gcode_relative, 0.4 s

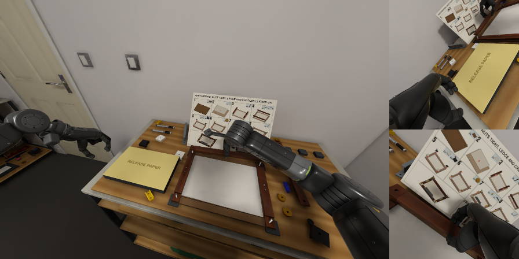R 577 -152 76, 0 -1 -100, 98 -22 0, 25, tips 15 26 124, 23 67 125, 6 67 125, -10 43 56, -22 42 51. L 522 399 135, 0 0 -100, -79 61 0, 40, tips 15 -19 124, 24 -74 126, 7 -74 126, -10 -40 66, -21 -39 60. Base. Head 0 30. Camera 137 2 530, 81 0 -59, 0 -100 0

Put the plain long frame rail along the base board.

T1 G91 G1 X1.5 Y3.9 Z-7.8 A0.0 B0.1 C-0.8 S10.7
T2 G91 G1 X-0.2 Y-0.4 Z0.3 A0.0 B0.0 C0.0 S39.6
